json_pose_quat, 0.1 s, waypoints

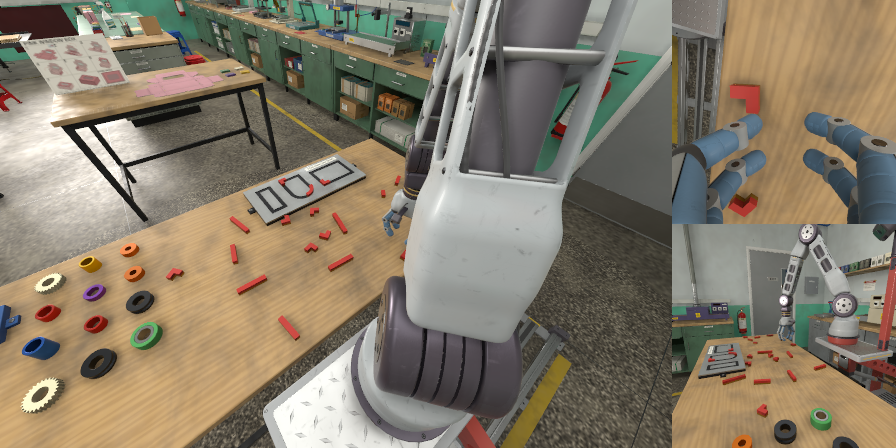R 517 -271 56, 0 -1 -100, 96 29 0, 36, tips 18 -26 147, 18 26 147, -18 25 147, -18 -25 147. Base. Head -36 47. Camera 270 143 574, 55 -40 -74, -59 -81 0
{"arm": {"position": [0.517, -0.271, 0.056], "rotation": [0.005, 0.598, 0.802, -0.003], "gripper": 0.036, "thumb": [0.018, -0.026, 0.147], "index": [0.018, 0.026, 0.147], "middle": [-0.018, 0.025, 0.147], "ring": [-0.018, -0.025, 0.147]}, "base": [0.000, 0.000, 0.000], "head": [-0.629, 0.826]}

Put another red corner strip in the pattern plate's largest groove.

{"arm": {"position": [0.485, -0.278, 0.040], "rotation": [0.006, 0.628, 0.778, -0.007], "gripper": 0.035, "thumb": [0.018, -0.025, 0.147], "index": [0.018, 0.027, 0.147]}, "head": [-0.627, 0.826]}
